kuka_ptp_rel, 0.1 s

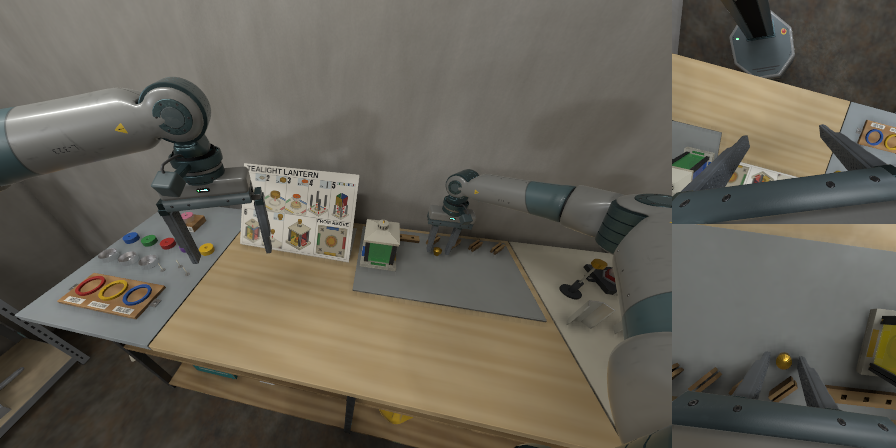R joints 86 59 -99 81 -90 77 -133, 641 -495 33, 0 0 -100, 42 91 0, 50. L joints 104 33 -83 114 -73 98 -96, 510 115 281, 0 0 -100, 0 100 0, 128. Torso joints 725. Base. Camera 141 -20 612, 77 -16 -62, -21 -98 0

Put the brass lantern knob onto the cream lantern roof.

R: PTP_REL {A1 0.07, A2 -0.25, A3 -0.13, A4 -0.19, A5 -0.25, A6 0.27, A7 0.10}
R: GRIP(10.5)
